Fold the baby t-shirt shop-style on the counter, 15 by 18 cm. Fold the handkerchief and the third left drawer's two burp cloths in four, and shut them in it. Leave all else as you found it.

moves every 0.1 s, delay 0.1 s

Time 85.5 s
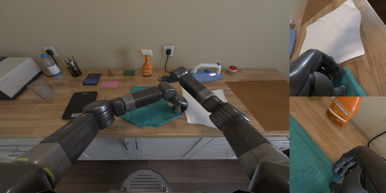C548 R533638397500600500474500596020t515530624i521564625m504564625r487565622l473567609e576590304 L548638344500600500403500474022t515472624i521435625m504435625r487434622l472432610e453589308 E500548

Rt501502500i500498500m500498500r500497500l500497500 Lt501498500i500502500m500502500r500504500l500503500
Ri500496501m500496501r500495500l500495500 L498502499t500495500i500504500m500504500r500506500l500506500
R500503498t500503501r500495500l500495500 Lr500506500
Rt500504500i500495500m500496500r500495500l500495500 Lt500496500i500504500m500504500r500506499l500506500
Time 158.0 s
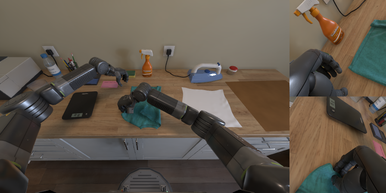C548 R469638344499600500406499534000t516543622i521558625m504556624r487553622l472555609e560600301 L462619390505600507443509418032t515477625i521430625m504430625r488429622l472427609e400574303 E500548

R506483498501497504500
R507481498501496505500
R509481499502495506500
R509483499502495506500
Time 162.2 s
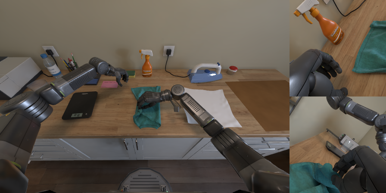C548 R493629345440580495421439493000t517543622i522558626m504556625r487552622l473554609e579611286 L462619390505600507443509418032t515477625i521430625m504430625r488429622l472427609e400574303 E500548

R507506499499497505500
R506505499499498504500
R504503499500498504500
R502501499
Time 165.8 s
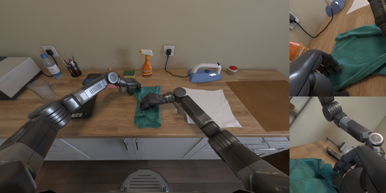C548 R496632345434574491427433489000t517544622i522558626m504556625r487552622l473554609e577612285 L480637384515599509416517448044t515483625i521424625m504424625r488423622l472421609e411586303 E500548

hold
L501499500
L502499500
L504499501501500499500
L505499502
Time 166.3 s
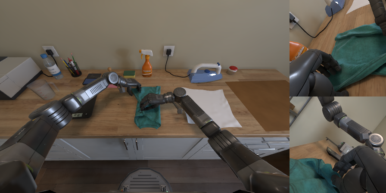C548 R496632345434574491427433489000t517544622i522558626m504556625r487552622l473554609e577612285 L481637384515599509416517448044t515483625i521424625m504424625r488423622l472421609e412586304 E500548

L505498502
L505496502
L505494501
L504493501
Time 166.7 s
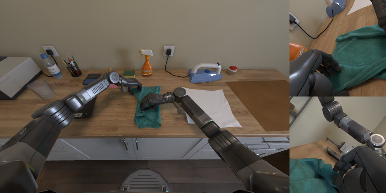C548 R496632345434574491427433489000t517544622i522558626m504556625r487552622l473554609e577612285 L483636386515598509417518448044t515483625i521424625m504424625r488423622l472421609e414586305 E500548

L503492501
L503492501
L503492502
L503493502
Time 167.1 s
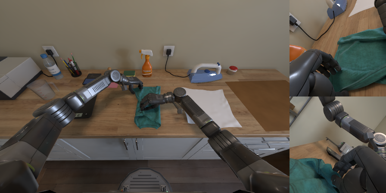C548 R496632345434574491427433489000t517544622i522558626m504556625r487552622l473554609e577612285 L484634386515598510417518448044t515483625i521424625m504424625r488423622l472421609e415585306 E500548

L504494503
L505495504
L504496505
L502497506
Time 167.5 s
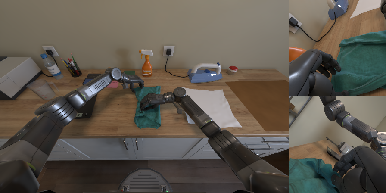C548 R496632345434574491427433489000t517544622i522558626m504556625r487552622l473554609e577612285 L486632388515598509417518448044t515483625i521424625m504424625r488423622l472421609e417584307 E500548

L502498505
L502498505
L501498504
hold
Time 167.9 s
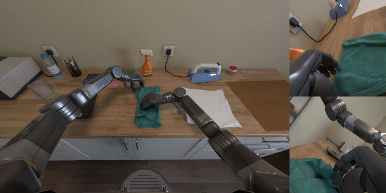C548 R496632345434574491427433489000t517544622i522558626m504556625r487552622l473554609e577612285 L486632391515598510417518448044t515483625i521424625m504424625r488423622l472421609e420583308 E500548

L500499500
hold
hold
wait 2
R499498499 L498497497
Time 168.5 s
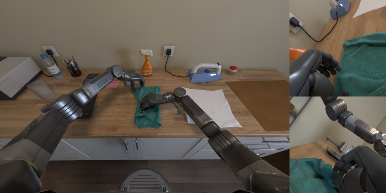C548 R496632345434574491427433489000t517544622i522558626m504556625r487552622l473554609e577612285 L486632391515598510417518448044t515483625i521424625m504424625r488423622l472421609e421583308 E500548

R498497499500501499500 L495495495e493496501
R497496499500501498500 L492493493
R497495498500501498500e504496502 L490492491
R496494498500501498500 L490492487
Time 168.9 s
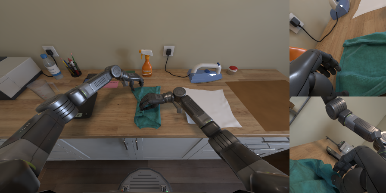C548 R495632345435575492425434490000t517544622i522558626m504556625r487552622l473554609e577612285 L484630390515598510417518448044t515483625i521424625m504424625r488423622l472421609e418582308 E500548

R496494498500502497500 L491494484
R496494498500502497500 L494496482
R496493498500502497500 L497499481499501501500
R495493498500502497500 L500502480
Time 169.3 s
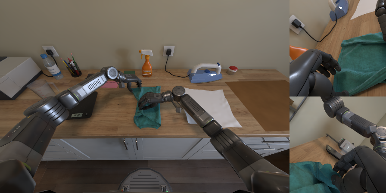C548 R493629344438578493422437492000t517544622i522558626m504556625r487552622l473554609e580610286 L481628383515598509416518448044t515483625i521424625m504424625r488423622l472421609e408582304 E500548

R495493498501502497500 L501504480
R496494498501502498500 L502505482
R497494498500501498500 L501505485
R498496499500501498500 L502505488
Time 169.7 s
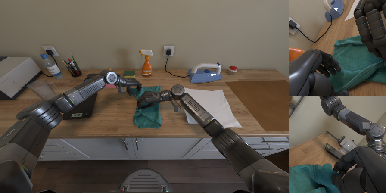C548 R492627344440580495420440494000t517544622i522558626m504556625r487552622l473554609e580610286 L482631376515599509416517448044t515483625i521424625m504424625r488423622l472421609e404584301 E500548

R498496499 L501504491
Rm500494498
hold
Rt500514495
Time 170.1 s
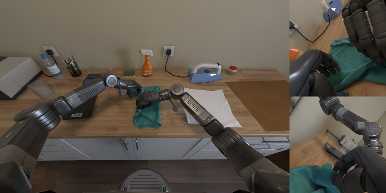C548 R491627344441581496419441494000t517544622i522559626m504556625r487552622l473554609e580609287 L482632374515599509416517448044t515483625i521424625m504424625r488423622l472421609e403585300 E500548

hold
Ri499488495l500499500
Rt500514494i499487495r500499500 L501499498
Rm500494497 L501500497
L501502495
L502504494
L503505494501499500500
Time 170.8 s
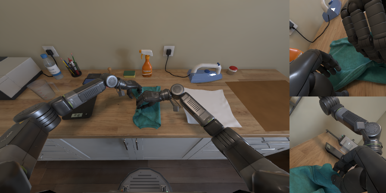C548 R491627344441581496419441494000t517544622i522559626m504556625r487551622l473553609e580609287 L482633373515599509416517448044t515483625i521424625m504424625r488423622l472421609e403585300 E500548

L504506495
L505507496
L507507497
L508505499
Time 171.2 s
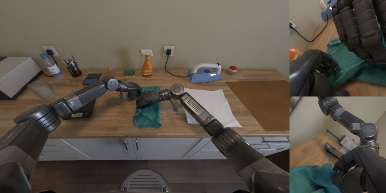C548 R491627344441581496419441494000t517544622i522559626m504556625r487551622l473553609e580609287 L484636372515598510416517448044t515483625i521424625m504424625r488423622l472421609e403587299 E500548

L509502500
L509500501
L509499503e508497506
L509499505
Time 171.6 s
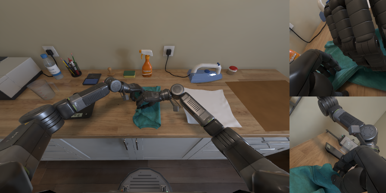C548 R491627344441581496419441494000t517544622i522559626m504556625r487551622l473553609e580609287 L487637372514598510417517448044t515483625i521424625m504424625r488423622l472421609e406587301 E500548

L507499506
L504498508
L502498509
L501498510
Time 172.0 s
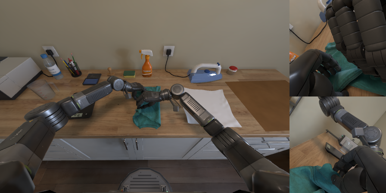C548 R491627344441581496419441494000t517544622i522559626m504556625r487551622l473553609e580609287 L490637375514598510416517448044t515483625i521424625m504424625r488423622l472421609e410587303 E500548

L500498509
L501497509
L501495508
L501493508
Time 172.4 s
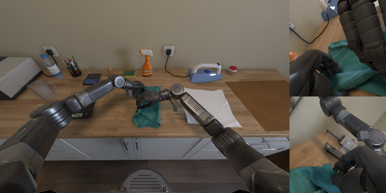C548 R491627344441581496419441494000t517544622i522559626m504556625r487551622l473553609e580609287 L490637379515598509417517448044t515483625i521424625m504424625r488423622l472421609e413586304 E500548

L501492508
L500492508
L500493507
L500494507
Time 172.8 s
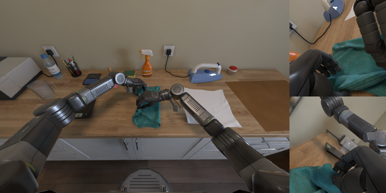C548 R491627344441581496419441494000t517544622i522559626m504556625r487551622l473553609e580609287 L490634382515598510416517448044t515483625i521424625m504424625r488423622l472421609e415585306 E500548

L500495507
L500495506
L500495504
L500496502
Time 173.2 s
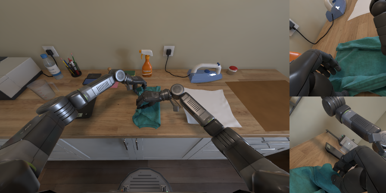C548 R491627344441581496419441494000t517544622i522559626m504556625r487551622l473553609e580609287 L490632386515598510416517448044t515483625i521424625m504424625r488423622l472421609e418584307 E500548

R500499499
L500499499
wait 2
R501499499 L497494498
R502500500500500501500 L494489496
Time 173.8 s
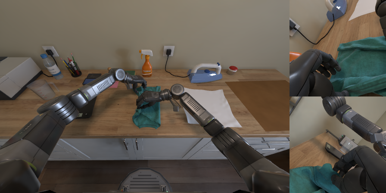C548 R491627344441581496419441494000t517544622i522559626m504556625r487551622l473553609e580609287 L490632386515598510416517448044t515483625i521424625m504424625r488423622l472421609e417583307 E500548

R503501500500499502500 L488482496
R504502500500498503500 L483480496500498500500
R505502501500498503500 L478480497499494500500
R505504501500498503500 L476484498499489501500e478488495
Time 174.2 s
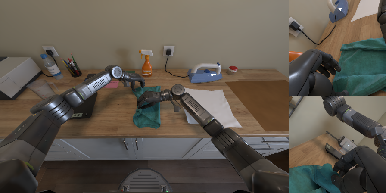C548 R492628344439579495421439493000t517544622i522559626m504556625r487551622l473553609e580610286 L485626385514598510418517446044t515483625i521424625m504424625r488423622l472421609e411581306 E500548

R506505500500497503500 L474486500499487501500e478487495
R507506499500497504500 L473488501499487501500
R507507499 L473490502498488501500
R506507499500499502500 L476493502498489501500
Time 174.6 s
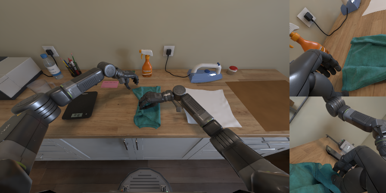C548 R495630345435576492425435491000t517544622i522559626m504556625r487551622l473553609e579611286 L474620386511599511428516433044t515483625i521424625m504424625r488423622l472421609e402576303 E500548

R505506499499499502500 L480496502499491500500
R503504499 L485497502500494500500
L492498501500497500500
hold
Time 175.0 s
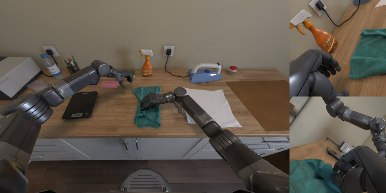C548 R496632345434574491426433490000t517544622i522559626m504556625r487551622l473553609e578611286 L467619387510599510436514425044t515483625i521424625m504424625r488423622l472421609e399575302 E500548

R501499499 L500499499
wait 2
Rt500511495i499489496m501496498r500502500l499502500
Rt499497500i499500499m500505500r500510500l498510501
Rt498481502i499511500m500515500r500522501l499516501
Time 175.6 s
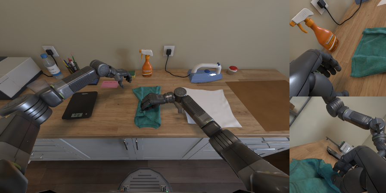C548 R497632345434575491426433490000t517543622i522559626m504557625r487554622l472556610e578611286 L466619387510599510436514425044t515483625i521424625m504424625r488423622l472421609e399575302 E500548

Rt498476502i499516500m500516500r501518500l500518500
Rt499479502m500513500
Rr500506499l501509499
Rt500497500
